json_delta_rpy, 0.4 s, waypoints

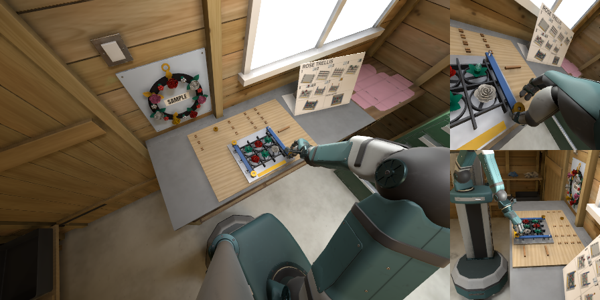R 436 380 889, -8 12 -99, 85 53 0, 38, tips 15 20 124, 24 73 125, 7 74 125. Base. Head 63 63. Camera -31 230 1585, 21 41 -89, 89 -45 0

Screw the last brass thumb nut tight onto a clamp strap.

{"arm": {"position": {"x": -96.3, "y": 121.0, "z": 13.3}, "rotation": {"roll": -2.4, "pitch": -2.1, "yaw": 19.6}, "grip": 0.45, "thumb": {"thumb_x": 0.0, "thumb_y": -2.7, "thumb_z": 0.0}, "index": {"index_x": 0.0, "index_y": 2.6, "index_z": 0.0}, "middle": {"middle_x": 0.0, "middle_y": 1.8, "middle_z": 0.0}}}
